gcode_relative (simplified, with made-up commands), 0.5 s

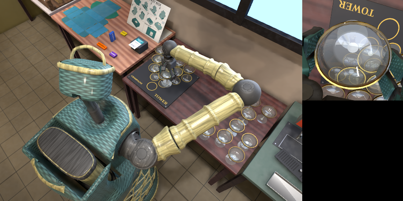R 617 2 253, -1 1 -100, 21 98 0, 90. Base. Camera -116 -419 1279, 42 33 -85, 57 -82 -3

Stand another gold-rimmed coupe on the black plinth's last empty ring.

G91 G1 X-0.8 Y106.8 Z-6.4 A-0.2 B-0.2 C0.8 S80.5
